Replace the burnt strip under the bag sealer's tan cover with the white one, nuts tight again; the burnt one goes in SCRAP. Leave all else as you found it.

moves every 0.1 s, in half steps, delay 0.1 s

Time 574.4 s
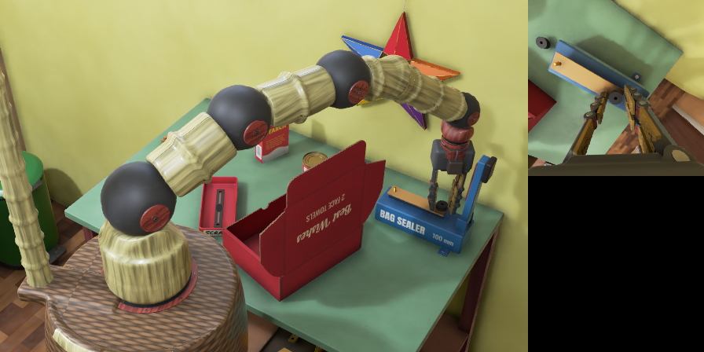C540 R605828616500600500600500510036e529705565

R497496498502380501500
R497496498503380499500
R498496496503380499500
R497496498501380498500
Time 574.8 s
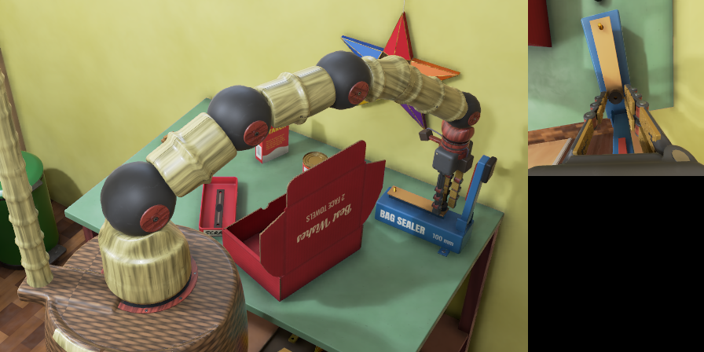C540 R605828616500600500559500581036e529706565

R497494498500380500500
R498494499500380500500
R497496498502380501500
R497498498502380501500
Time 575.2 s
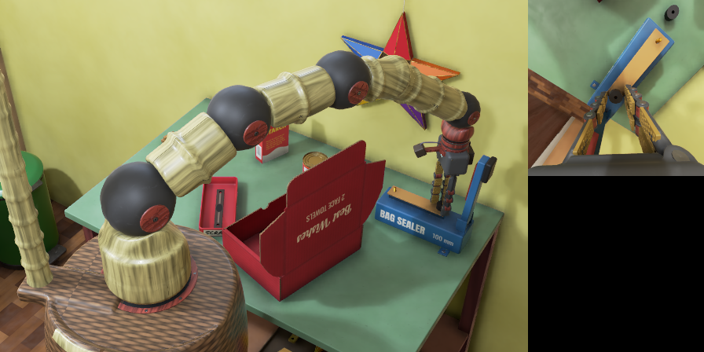C540 R605828616500600500480500598036e529706565

R497496498503380499500
R497494498503380499500
R495494497501380498500
R498494496501380498500
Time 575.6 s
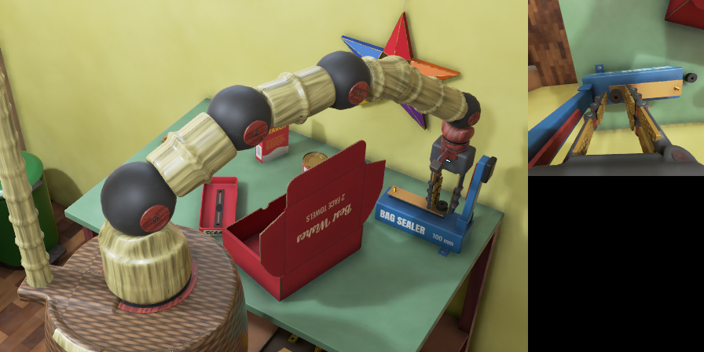C540 R605828617500600500414500551036e529706565

R497496498500388500483
R498496499500428500500
Re505510507
hold
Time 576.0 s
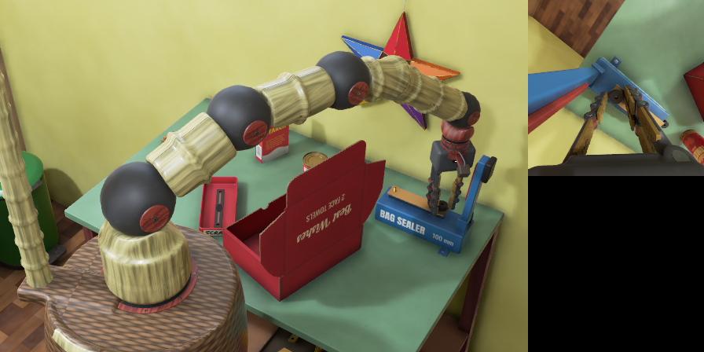C540 R605828616500600500402500481036e529706565

R495496497500504500500
hold
hold
hold
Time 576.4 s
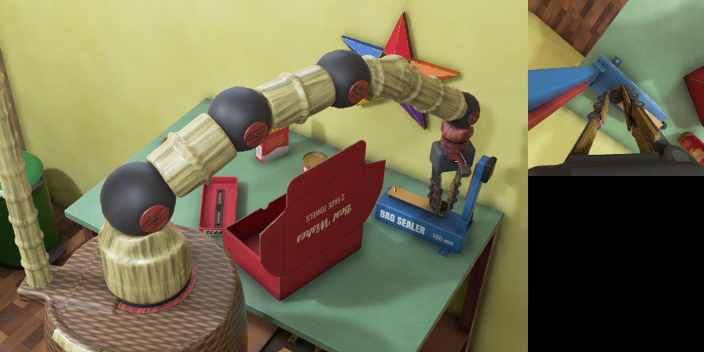C540 R604828616500600500402500481026e529705565

R497494498500500500492
R497494498500522500500
R497494498500562500500
R498494496500594500500
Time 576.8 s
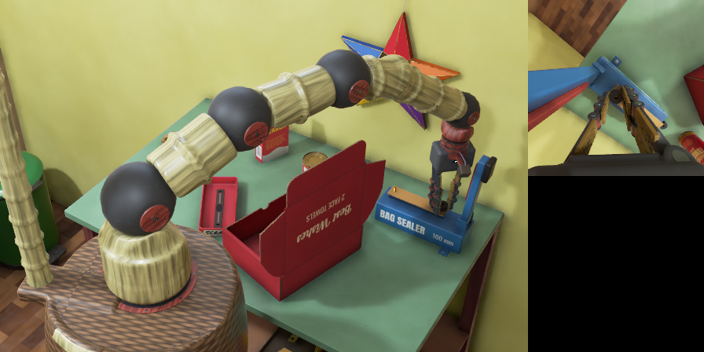C540 R604828616500600500401500486025e529705565

R497494498500606500500
R497494498498608499500
R497494498498610499500
R497494498498610499500
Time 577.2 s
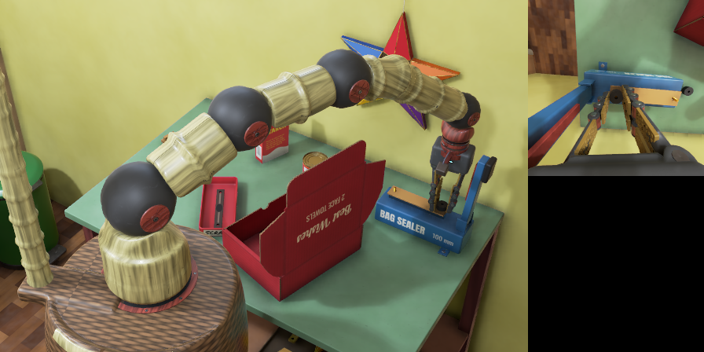C540 R605828616500600500415500552025e529705565

R497494498498608499500
R497494498497608501500
R497494498497608501500
R497494498497610501500
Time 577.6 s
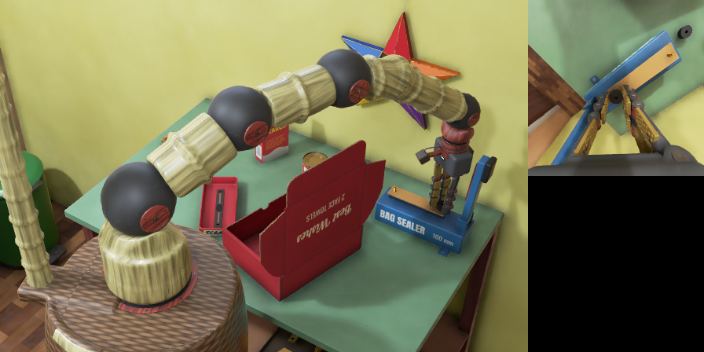C540 R605828616500600501474499597025e529705565

R497494498497608501500
R497494501497608501500
R497494501497608501500
R497494501497610501500
